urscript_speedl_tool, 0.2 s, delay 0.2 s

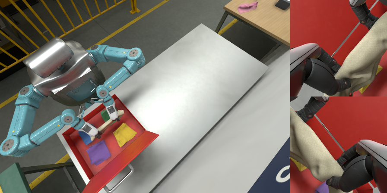R -338 881 119, 5 100 -6, 81 -8 -59, 13, tips 18 28 125, 22 58 125, 4 55 126. L -228 880 214, 5 100 -6, -47 8 88, 2, tips 18 -29 125, 22 -50 125, 5 -43 124. Base. Camera 1039, -4 92 39, 100 4 0

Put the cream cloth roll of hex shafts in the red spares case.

speedl(in_tool([-0.009, 0.036, 0.088, -0.33, -0.09, 0.02]), a=5) # right
rq_move(255) # right
set_thumb([0.000, 0.000, 0.000]) # right
set_index([0.000, 0.000, 0.000]) # right
set_middle([0.000, 0.000, 0.000]) # right
speedl(in_tool([-0.010, -0.032, 0.079, 0.32, -0.04, 0.02]), a=5) # left
rq_move(254) # left
set_thumb([0.000, 0.000, 0.000]) # left
set_index([0.000, 0.000, 0.000]) # left
set_middle([0.000, 0.000, 0.000]) # left
set_base([0.000, 0.000, 0.00])
